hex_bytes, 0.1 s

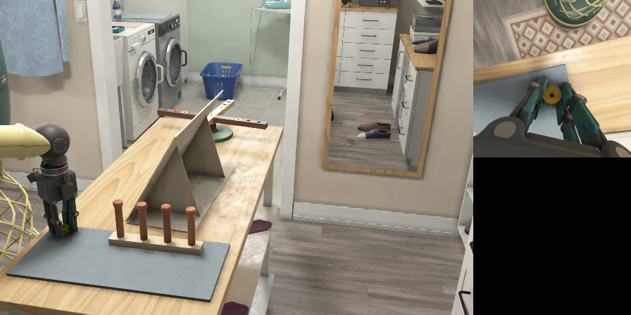R -432 688 1138, 0 100 0, 64 0 77, 27. Camera 715, 0 40 92, 100 -1 0

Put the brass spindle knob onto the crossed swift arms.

7FC8117957FF7FF780FFF
